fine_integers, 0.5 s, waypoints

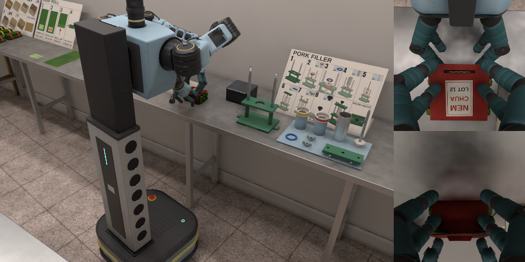R 349 37 811, 55 10 -83, -17 98 0, 49, tips 19 -33 131, 19 33 131, -19 33 131, -19 -33 131. L 385 43 856, -40 -7 -91, -18 98 0, 49, tips 19 33 131, 19 -33 131, -19 -33 131, -19 33 131. Base. Camera -738 -1045 1639, 61 57 -55, 69 -73 0
34921,3691,81109,-2216,25373,659,4945,1858,-3258,13062,1857,3307,13113,-1857,3288,13115,-1857,-3294,13111,38470,4310,85646,2462,-27146,486,4924,1863,3255,13131,1857,-3289,13114,-1857,-3288,13110,-1857,3298,13118,0,0,0

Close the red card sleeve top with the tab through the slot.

35166,3791,80757,-2217,25368,662,4949,1858,-3305,13051,1857,3293,13145,-1857,3299,13117,-1857,-3274,13120,38869,4374,84923,2457,-27132,471,4968,1863,3276,13133,1857,-3355,13128,-1857,-3380,13124,-1857,3345,13153,-5,12,-1
